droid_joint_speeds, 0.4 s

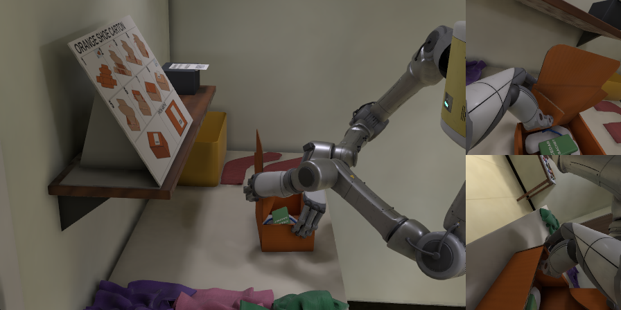R joints 21 39 -59 118 40 -42 -37, 486 -35 63, 42 16 -89, -12 99 12, 3, tips 17 40 133, 25 59 134, 6 59 135, -11 60 131. L joints 18 12 -40 107 14 -51 74, 592 -74 172, 3 -79 -62, -100 -4 0, 38, tips 13 -19 134, 25 -72 136, 7 -73 136, -11 -73 132. Torso joints 850. Base. Camera 673 1338 803, 0 -94 -35, -100 -1 1

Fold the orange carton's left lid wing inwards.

[0.00, 0.00, 0.00, 0.00, 0.00, 0.00, 0.00, 1.00, 0.000, 0.000, 0.000, 0.000, 0.000, 0.000, 0.000, 0.000, 0.000, 0.000, 0.000, 0.000, 0.07, 0.08, -0.11, -0.03, -0.03, 0.06, 0.17, 0.72, 0.000, 0.000, 0.000, 0.000, 0.018, 0.000, 0.000, 0.018, 0.000, 0.000, 0.019, 0.000, 0.000, 0.000, 0.000, 0.000]
